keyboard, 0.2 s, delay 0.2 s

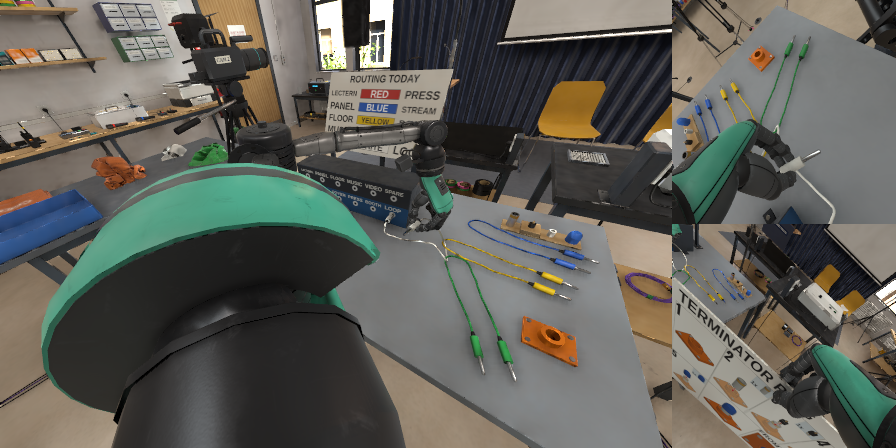R 624 108 -200, -6 100 -2, 41 4 91, 0, tips 16 40 125, 21 53 126, 6 51 123, -12 48 121, -27 48 108. L 179 385 453, -30 93 23, -65 -38 66, 9, tips 15 -34 125, 23 -58 126, 6 -59 125, -10 -43 56, -22 -42 51. Base. Head 69 37. Camera 480, -5 63 77, 100 9 0

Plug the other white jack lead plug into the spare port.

L> a5 r6 s3 q15 j1 x9
